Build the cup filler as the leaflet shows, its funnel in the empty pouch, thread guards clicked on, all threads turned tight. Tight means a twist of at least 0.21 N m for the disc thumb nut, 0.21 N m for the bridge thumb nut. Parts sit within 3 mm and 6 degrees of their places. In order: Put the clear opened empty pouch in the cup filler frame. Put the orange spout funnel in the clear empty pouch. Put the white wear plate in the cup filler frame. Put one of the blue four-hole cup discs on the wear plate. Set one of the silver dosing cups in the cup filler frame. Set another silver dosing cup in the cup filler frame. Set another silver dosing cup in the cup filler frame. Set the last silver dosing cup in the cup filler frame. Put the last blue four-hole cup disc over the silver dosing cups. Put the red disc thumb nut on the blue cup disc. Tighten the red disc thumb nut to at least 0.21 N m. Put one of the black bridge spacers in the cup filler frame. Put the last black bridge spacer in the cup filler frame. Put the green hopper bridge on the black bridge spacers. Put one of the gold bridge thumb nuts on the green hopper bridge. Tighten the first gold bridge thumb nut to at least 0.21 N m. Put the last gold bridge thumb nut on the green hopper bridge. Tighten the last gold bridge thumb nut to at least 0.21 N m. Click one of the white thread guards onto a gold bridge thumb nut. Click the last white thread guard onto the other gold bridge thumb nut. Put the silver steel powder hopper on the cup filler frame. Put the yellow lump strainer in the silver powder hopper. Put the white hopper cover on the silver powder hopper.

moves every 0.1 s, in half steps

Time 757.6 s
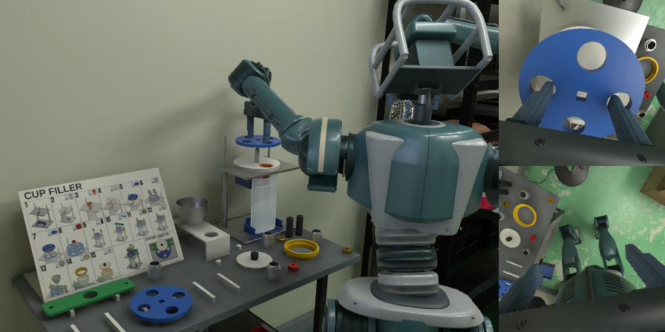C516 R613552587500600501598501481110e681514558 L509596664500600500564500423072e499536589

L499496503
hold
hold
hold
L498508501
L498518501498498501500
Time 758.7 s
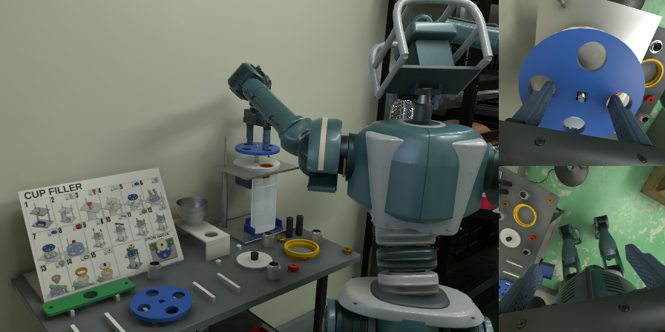C516 R613552587500600500598501481110e681514558 L509603664499600499564500424072e499538590

hold
hold
hold
L500514500
L500530500
L500536500
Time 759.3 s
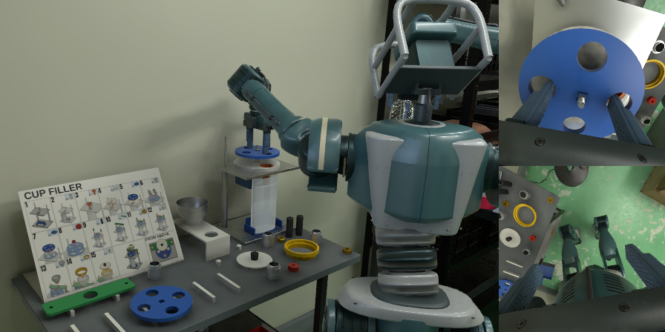C516 R613552587500600501598501481110e681514558 L509607664499600499564500423072e498540591

L500532500
L502528499
L500520500
L500510500
hold
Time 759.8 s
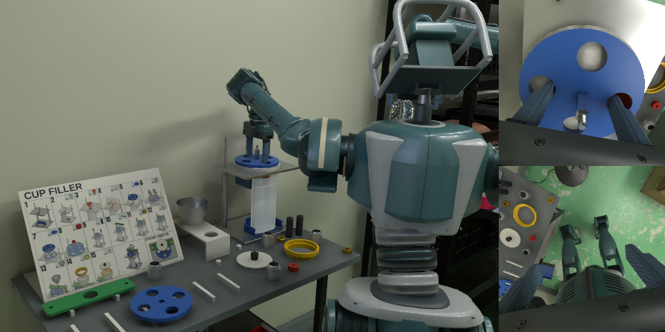C516 R613552587500600501598501481110e681514558 L508614664499600499564500424072e497542592

hold
L500500500501502502518
hold
L500500500498500501500
hold
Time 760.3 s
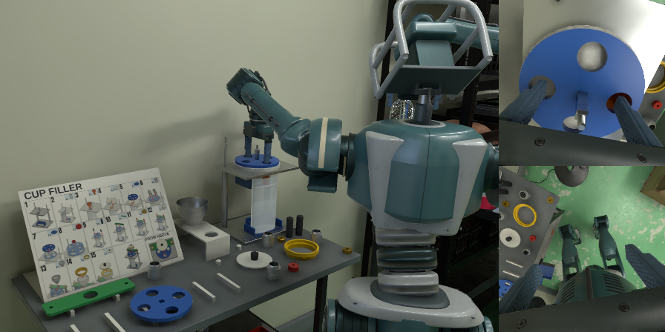C516 R613552587500600501598501481110e681514558 L509614664499600499564500423090e498542592

hold
hold
L500486500
L500474500500498500500
L500480500
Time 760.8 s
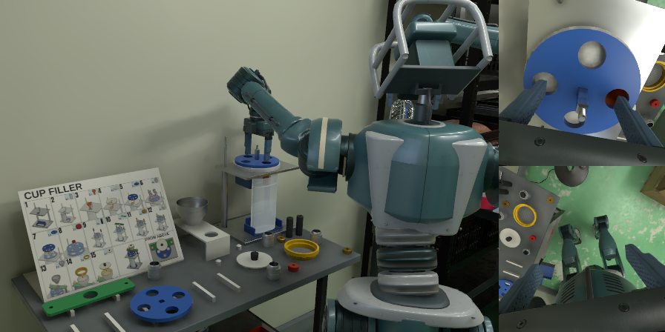C516 R613552587500600501598501481110e681514558 L509610664499600499565500424090e498541592

hold
hold
hold
R500494500e500494500 L500494500e499492498
R500482500e500482500 L500482500e499480498
R500470500e500468500 L500468500e500468500
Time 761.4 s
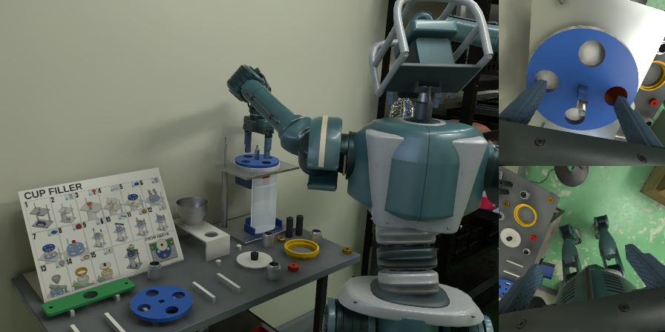C516 R613550587500600500598501481110e681513558 L508608664499600499565500424090e498539591

R500458500e500460500 L500458500e500460500
R500450500e497456499 L500450500e501454497
R500448500e497456499 L500448500e501454497
R500454500e500458500 L500454500e499456498
R500456500e500458500 L500456500e499458498
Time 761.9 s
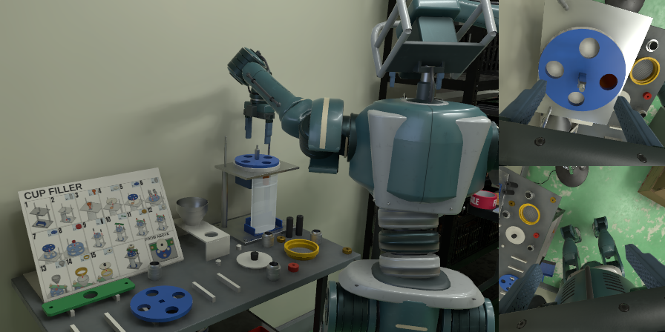C516 R613537587500600501598501481110e680501558 L509595664499600499565500424090e498527591

R500462500e500460500 L500462500e500460500
R499462498e500460500 L500462500e500460500
R500460500e500460500 L500462500e500458500
R500460500e500460500 L500460500e499458498
R500458500e500458500 L500458500e499458498
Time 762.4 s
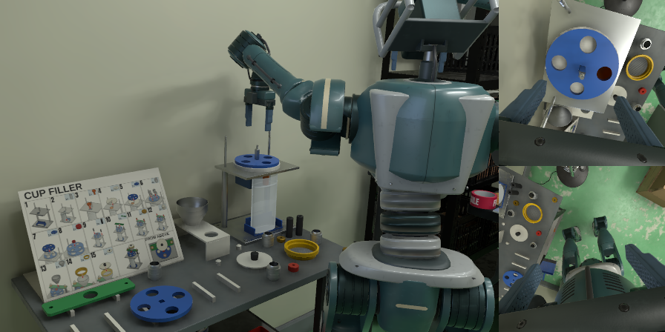C516 R613526587500600501598501481110e680490558 L508584664499600499565500424090e498516591

R500458500e500458500 L500458500e499458498
R500460500e500458500 L500460500e500458500
R500460500e500458500 L500460500e500458500
R500462500e500460500 L500462500e500460500
R500468500e503462501 L500468500e498462501
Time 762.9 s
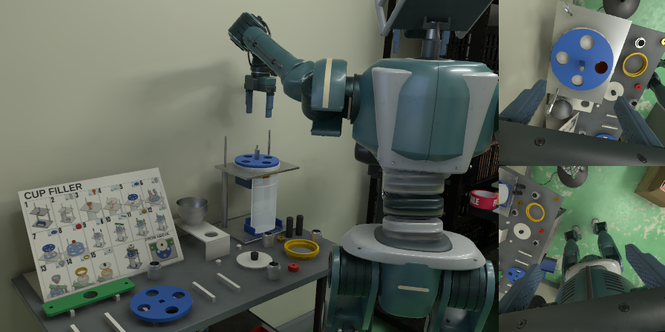C516 R613515587500600501598501481110e680478558 L508573664499600499565500424090e498504591

R500480500e503470501 L500480500e498472501
Le498488501
hold
hold
hold
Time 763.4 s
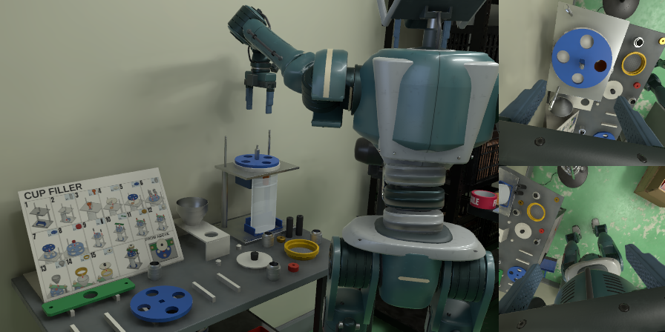C516 R613512587500600500598501481110e681474558 L508570664499600499565500424090e498501592

L497498499500500500466
L482498492500502500500
L462500485500506500500
L439504473502510499500
L418512461502512499500
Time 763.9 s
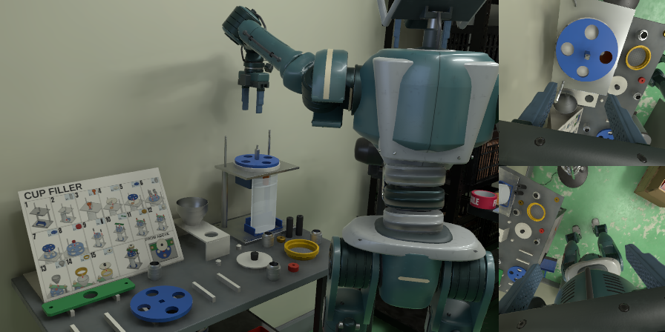C516 R613512587499600500598501481110e681474558 L501571661499600500561500421060e493502587

L406522452500516500500
L403534447498520501500
L403544442500522500500
L409548441500522500500
L414554436500522500500e452552440
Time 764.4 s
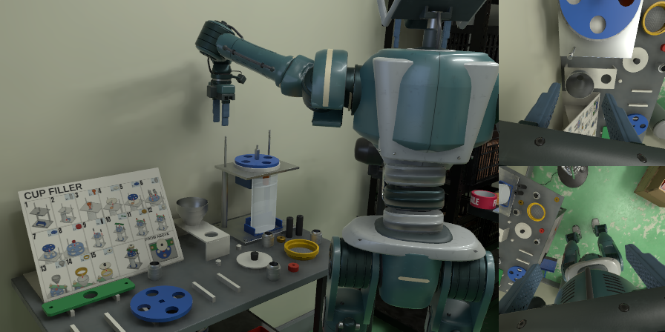C516 R613512587499600500598501481110e681474558 L474580646499600500546501411056e476513572

L419558438500522500500
L437552446500520500500
L452542456498516501500e473582456
L461538463498514501500e480618461
L459546459500516500500e495654462
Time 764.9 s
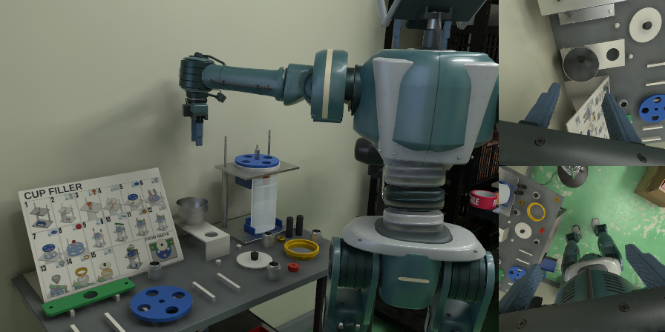C516 R613512587499600500598501481110e681474558 L459593633499600500531500405056e468536557

L449560446500520500500
L439574429498520501500
L441576423499522503500
L447578422501522502500
L451582422500522500500
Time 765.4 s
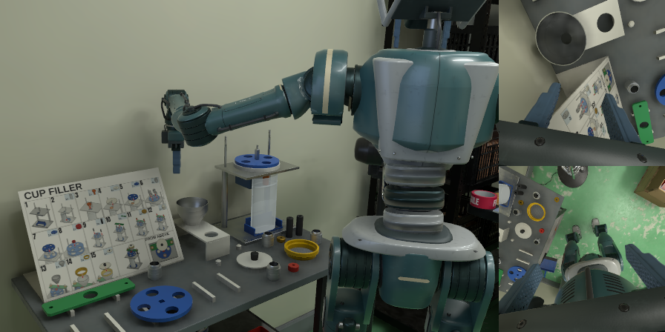C516 R613512587499600500598501481110e681474558 L444614613500600500510500400056e470563543

L459582422500520500500
L467582420501518502500
L472584417498518501500
L478584416498518501500
L487584416500516500500
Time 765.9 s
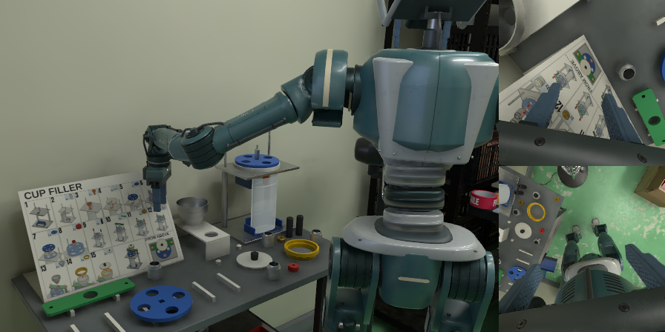C516 R613512587499600500598501481110e681474558 L435637591500600500492500400056e475572529

L495584413500512500500
L501580417500510500500
L507570423500510500500
L509556435
L508540454500504500500
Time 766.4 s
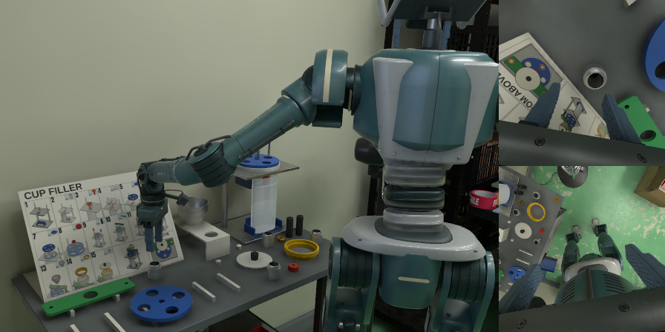C516 R613512587500600501598501481110e681474558 L436657569501600500482500402056e482578516

L506524474
hold
hold
hold
hold
L499518498
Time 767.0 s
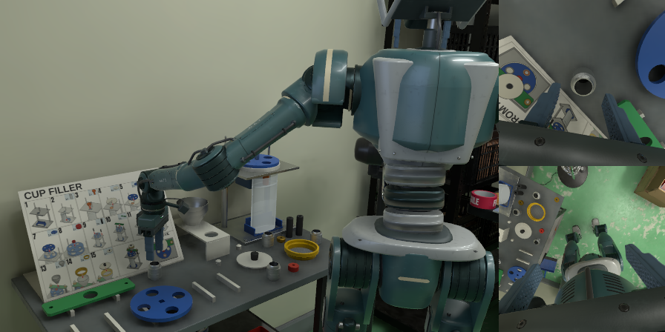C516 R613512587500600501598501481110e681474558 L436660566501600500481500402056e483579514

L499536498501500502500
L499546498
L500546500
L500538500
L500526500
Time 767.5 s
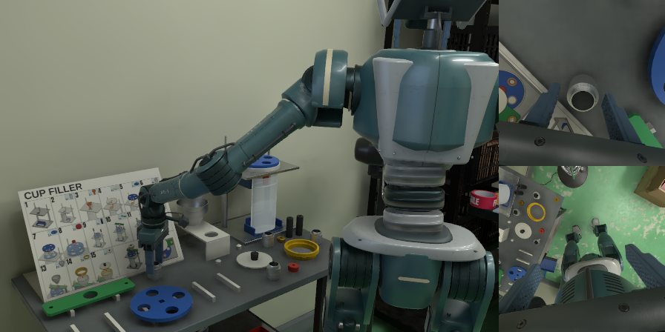C516 R613512587500600501598501481110e681474558 L436671565500600500481500402056e485583518

L500514500
hold
hold
L500500500498500501494
hold
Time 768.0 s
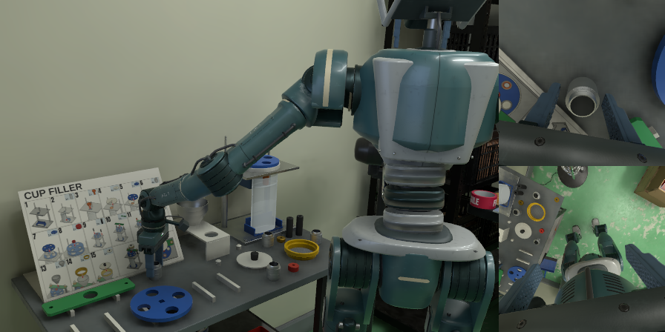C516 R613512587500600501598501481110e681474558 L436673565500600499481499402055e485584519

hold
L500498500502500499494
hold
L502500499500500500494
hold
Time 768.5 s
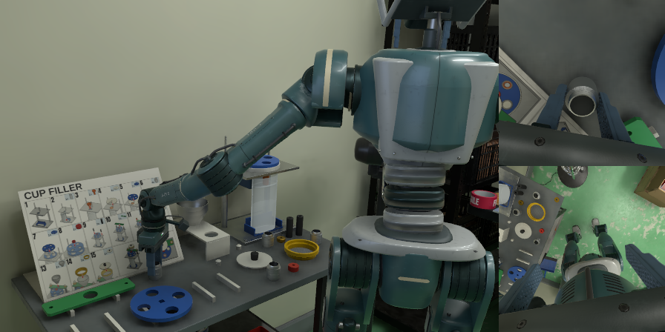C516 R613512587500600501598501481110e681474558 L436672565500600500481500402040e485584519

L500502500500500500494
hold
hold
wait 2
L500482500
L501464506
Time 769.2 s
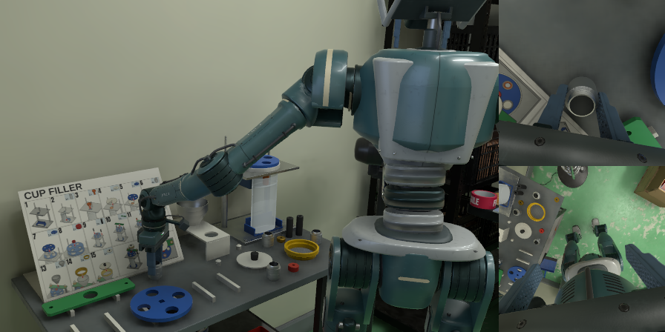C516 R613512587500600500598501481110e681474558 L436671565500600500481500402038e485583518

L506450527
L514444549
L525438573
L536434588500498500500
L545432592
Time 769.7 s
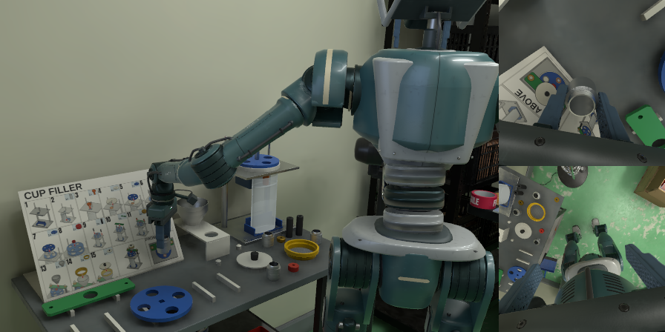C516 R613512587500600501598500481110e681474558 L441655581499600500482500402038e481579520

L553430590499498498500
L557428585499496498500
L558428582
L561428580502498499500
L564426577502498499500
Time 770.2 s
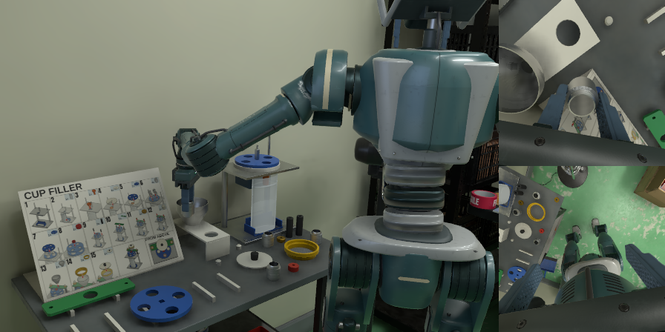C516 R613512587500600501598500481110e681474558 L457636604500600500484500401038e477576532

L566426576500496500500
L567428575
L568428576502498499500
L566432576502496499500
L559440572
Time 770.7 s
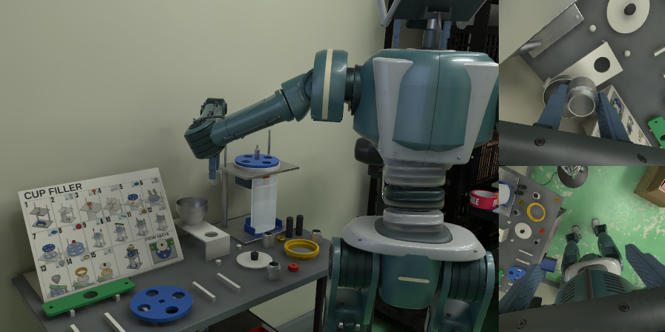C516 R613512587500600501598500481110e681474558 L475616625499600500488500401038e474569550

L554446568e497456573
L549452567502498499500e506464572
L545456571502496499500
L547458575
L547458588502498499500
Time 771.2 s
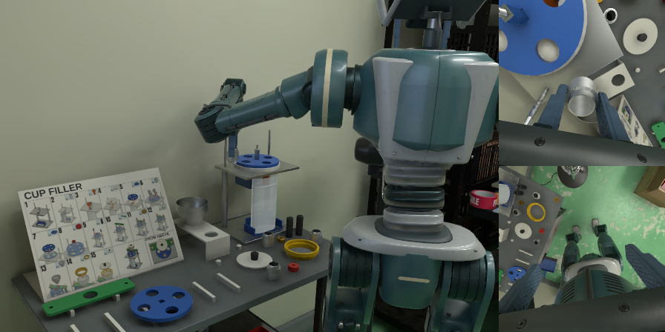C516 R613512586500600501598500481110e681474558 L489603644500600500490500401038e479565572

L547460600e562490603
L545464603e566474601
L536470597
L526480575503498501500
L516488553
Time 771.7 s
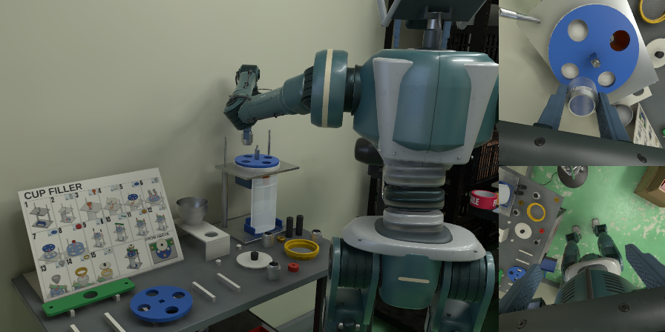C516 R613512587500600501598501481110e681474558 L500595669500600499491499400038e497560596

L507494528
L501498511
hold
hold
L501510502
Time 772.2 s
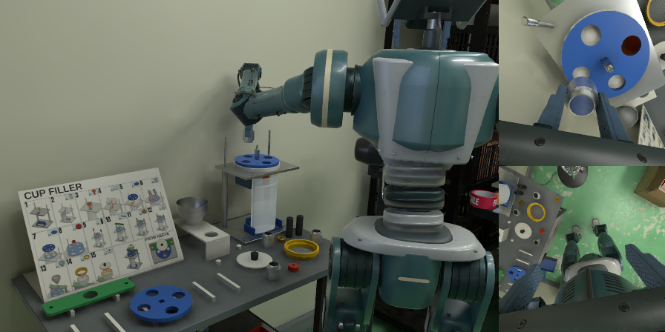C516 R613512587500600501598501481110e681474558 L500595672500600500491500400038e500558599

L500526504
L499542503
L500552500
L500548500
L500536500
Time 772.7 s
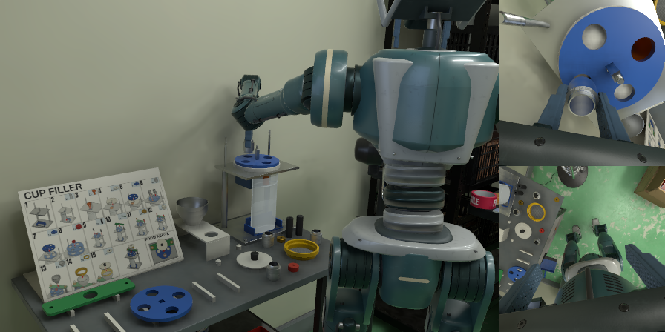C516 R613512587500600501598501481110e681474558 L500606673500600500491500400038e501562599

L500526500
L500520500
L500512500
hold
hold
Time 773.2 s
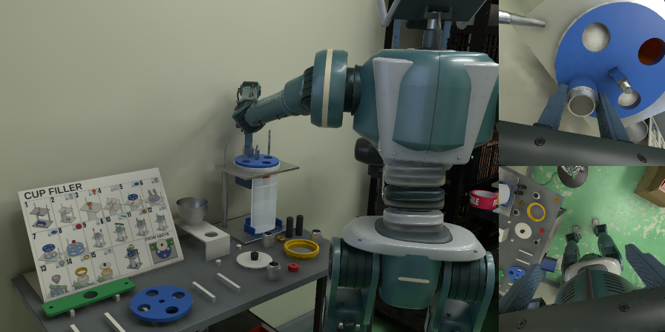C516 R613512587500600501598501481110e681474558 L500610673500600500492500400038e502563598

L500500500500500500513
hold
hold
hold
hold
hold
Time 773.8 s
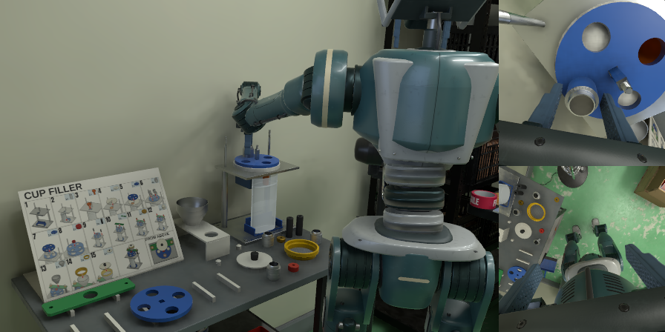C516 R613512587500600501598501481110e681474558 L500610673500600500492500400051e502563598

L500480500
L499460498
L494450490
L487452473500500500505
L476458445
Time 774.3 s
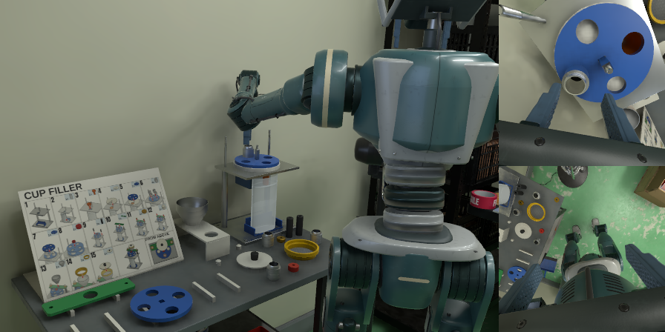C516 R613512587500600500598501481110e681474558 L499599669500600501491501400056e498561597

L469468416
L473482396500498500500e410492406
L482496386499496498500e407474392
L494512384
L506524389499498498500e428430393
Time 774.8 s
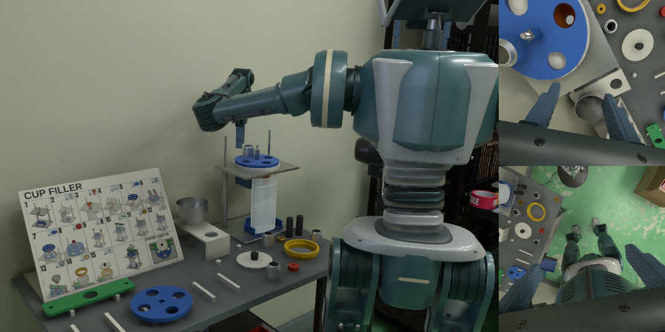C516 R613512586499600500598501481110e681475558 L494597641499600502493502400056e476557571

L518536393499496498500
L527548393
L536560397497496499500
L540566404497494499500
L539572411498492497500
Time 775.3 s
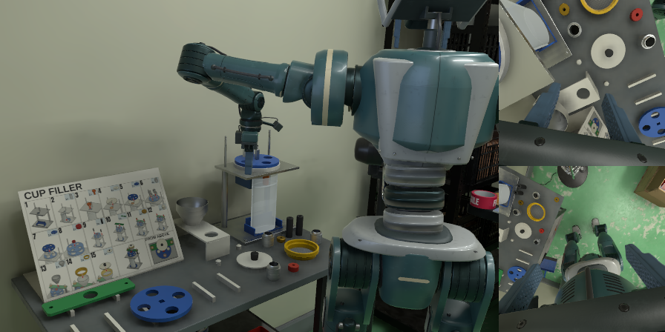C516 R613512587500600500598501481110e681474558 L502612614498600501497501400056e468525556

L538574417
L539578418499494498500
L541580422500494500500
L542584424500494500500
L538584426499494498500
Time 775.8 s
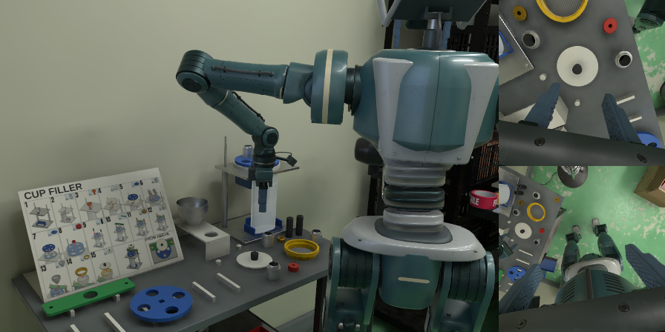C516 R613512587500600501598501481110e681474558 L513634592499600501503501400056e468530556

L535586428499494498500
L533588429500496500500
L529582433
L522572442500498500500
L514556455
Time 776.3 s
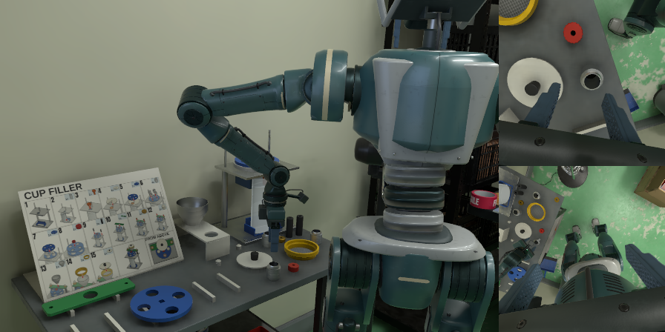C516 R613512587500600501598501481110e681474558 L520656574499600501506501400056e468551553

L508536470500498500500
L506518485
hold
hold
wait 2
L498518501
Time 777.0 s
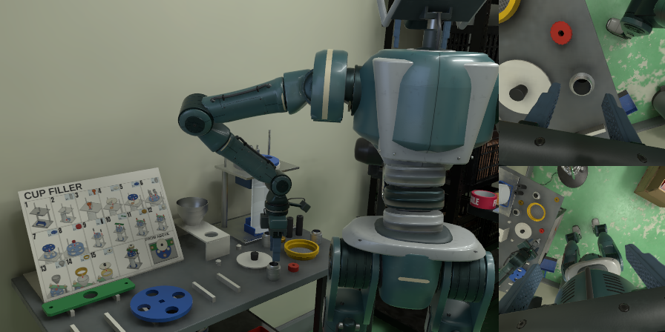C516 R613512587500600501598501481110e681474558 L521660571499600501507501400056e469555551

L497536499
L499546498
L500544500
L500538500
L500528500
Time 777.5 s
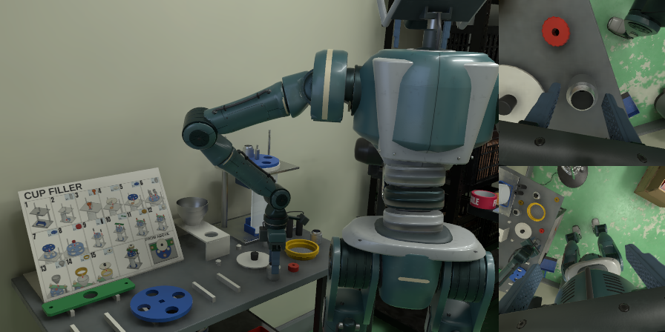C516 R613512587500600501598501481110e681474558 L521671571499600500507501400056e471564548

L500514500
L500504500
hold
L500500500500500500494
hold
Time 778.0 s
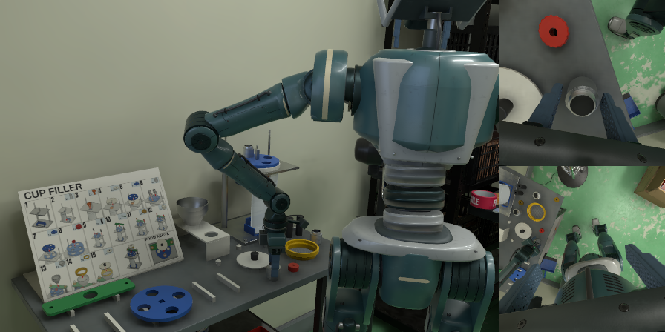C516 R613512587500600501598501481110e681474558 L521673571499600501507501400050e472566548

L500500500500500500494
hold
L500500500500500500494
hold
L500500500500500500494
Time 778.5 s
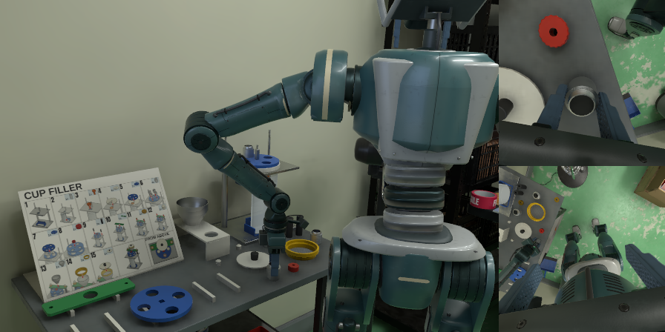C516 R613512587500600501598501481110e681474558 L521673571499600501507501400039e472566548

hold
hold
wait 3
L501482502
L504464507
L514458529
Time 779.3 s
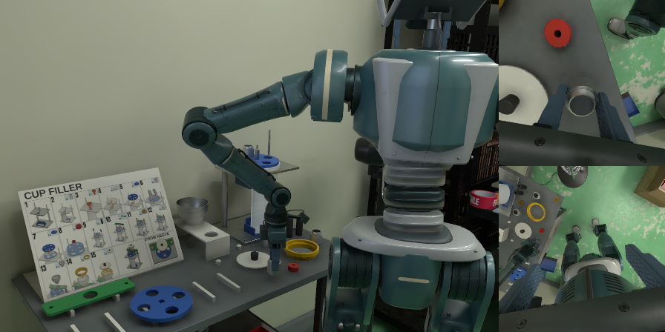C516 R613512587500600501598501481110e681474558 L521668573499600501507501400038e471563549

L524454555
L532444576
L533436587
L530428591
L526424591501498502500
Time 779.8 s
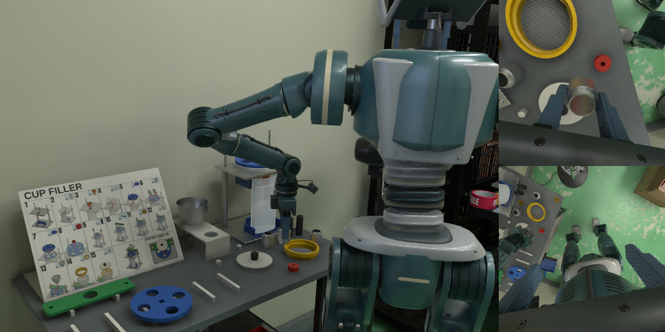C516 R613512587500600501598501481110e681474558 L529651595499600500507501400038e473564556

L522422593
L520422592
L517420591500498500500
L513422589
L508420592500498500500
